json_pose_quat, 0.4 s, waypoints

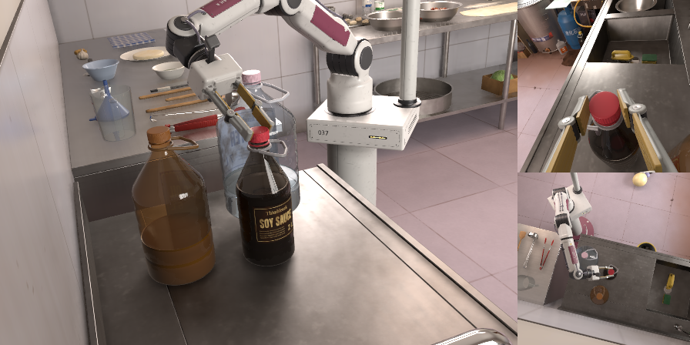R 747 16 300, 36 75 -55, 90 -43 0, 42. Camera 1620 459 674, -80 -41 -44, -42 91 -8
{"arm": {"position": [0.747, 0.016, 0.300], "rotation": [0.252, -0.745, -0.470, -0.400], "gripper": 0.042}}

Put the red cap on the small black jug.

{"arm": {"position": [0.746, 0.017, 0.296], "rotation": [0.179, -0.816, -0.339, -0.434], "gripper": 0.029}}
